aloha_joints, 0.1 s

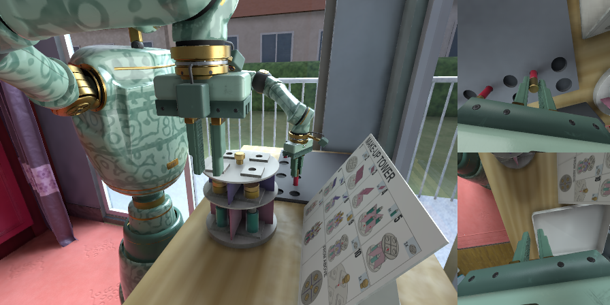R joints 129 48 -115 81 -107 114 -112, 532 -338 330, -1 0 -100, 97 23 -1, 17. L joints 91 36 -103 83 112 -86 -130, 539 221 68, 0 0 -100, -39 -92 0, 19. Torso joints 322. Base. Camera 704 -593 469, -45 82 -37, 88 47 -4
[1.587, 0.634, -1.806, 1.445, 1.948, -1.495, -2.275, 0.17, 2.254, 0.834, -2.003, 1.415, -1.867, 1.991, -1.947, 0.15, 0.322, 0.000, 0.000, 0.000]

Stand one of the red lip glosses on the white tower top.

[1.587, 0.633, -1.805, 1.444, 1.950, -1.496, -2.275, 0.08, 2.254, 0.834, -2.003, 1.414, -1.867, 1.991, -1.947, 0.15, 0.322, 0.000, 0.000, 0.000]
